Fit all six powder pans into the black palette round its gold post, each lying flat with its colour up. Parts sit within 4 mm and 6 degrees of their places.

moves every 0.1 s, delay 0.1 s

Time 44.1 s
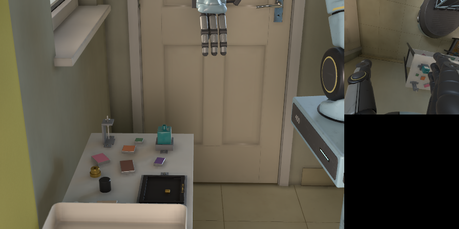C524 R528624687500600500509500400152t500408676i530590678m500590678r470590678e598497615

hold
Ri500503499r500503499
Ri500513494r500513494
Ri500520490r500520490
Ri500528483r500528483
Ri500521485r500521485
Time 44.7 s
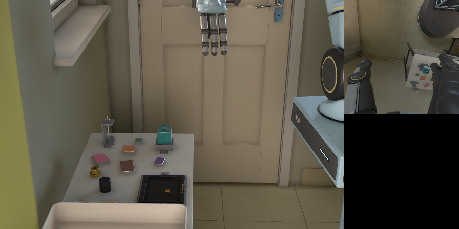C524 R528624687500600500509500400152t500408676i530606671m500590678r470606671e598497615

Ri500511491r500511491
Ri500505496r500505496
hold
Ri500507494r500507494
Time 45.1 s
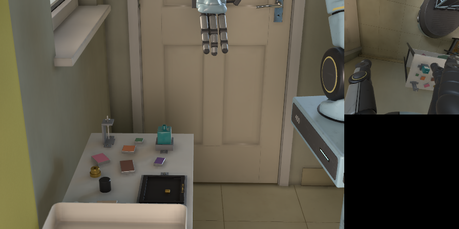C524 R528624687500600500509500400152t500407676i530619662m500590678r470619662e598497615

R498500497500501500500t500504500m500497500
R495501493500503500500t500507500m500493500
R489504486500506500500t500510500m500490500
R484506479500509500500t500510499m500490499
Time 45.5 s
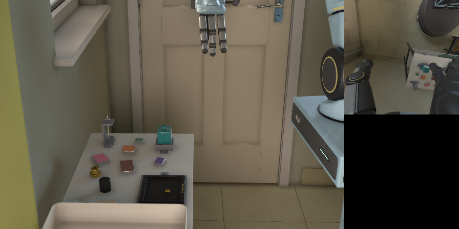C524 R527624686500600500506500400149t500413676i530624657m500585679r470624657e597497614

R478508472500512500500t500510499m500490499
R474509467500514500500t500508500m500490500
R471511464500515500500t500507500m500490500
R470512462500516500500t500506500m500489500
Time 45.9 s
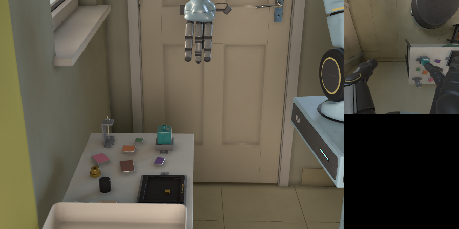C524 R517628673500600500488500401124t500424676i530625657m500572678r470625657e592496611

R469513460500516500500t500507500m500489500
R468514460500517500500t500507500m500489500
R469516460500517500500t500508500m500489500
R469517461500516501500t500508500m500488500
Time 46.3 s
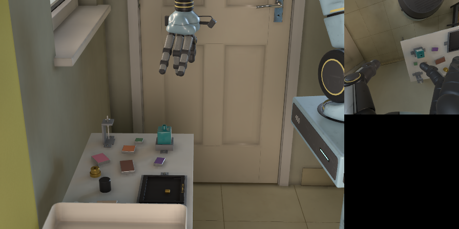C524 R504634656501600501463501407104t500431676i530625657m500558678r470625657e584496607

R469517461499516501500t500509499m500488497
R469518460499517501500t500509500m500488492
R468519460500517500500t500509500m500489488
R469519460500517500500t500509500m500490485
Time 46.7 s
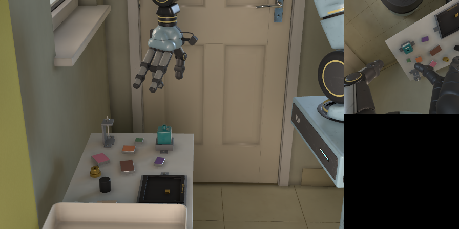C524 R491642640500600500441500419078t500441676i530625657m500542673r470625657e574498605

R469519460500516501500t500509500m500496493
R469520461500516501500t500510496m500496495
R469519461500517500500t500511491m500498498
R469520460500517500500t500511486
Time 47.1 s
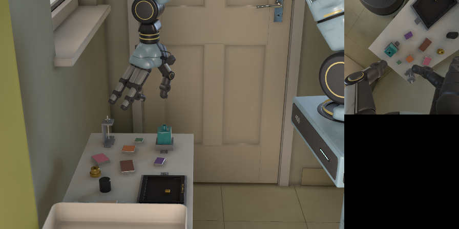C524 R478650623500600500423501436059t500452674i530625657m500534662r470625657e561501601

R470521462500516501500t500510485
R471521464500515501500t500506495m500497499
R475520468500513501500t500505501i500497503m500490496r500497503e473514492
R479519473500511501500t500497501i500500499m500501500r500500499e477513493
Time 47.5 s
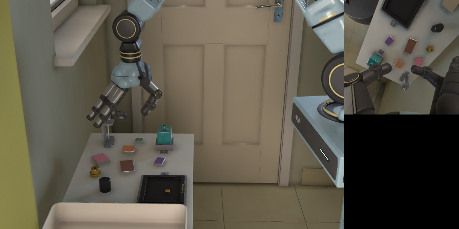C524 R465659607501600500410501456045t500464661i530625657m500532660r470625657e547507595

R485516481499508501500t500500496i500501499m500503501r500501499e481511493
R490512486499506501500t500500496i500502498r500502498e487507494
R495506492e493504497
R498502498500501500500e498501499
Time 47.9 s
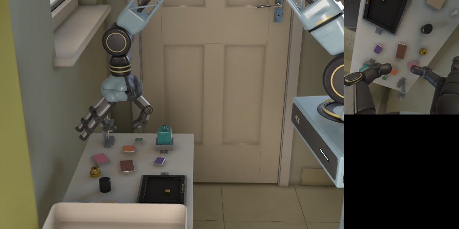C524 R459665599500600500406500466045t500464658i530625657m500532660r470625657e538511592

Re500501501
hold
hold
R500502500
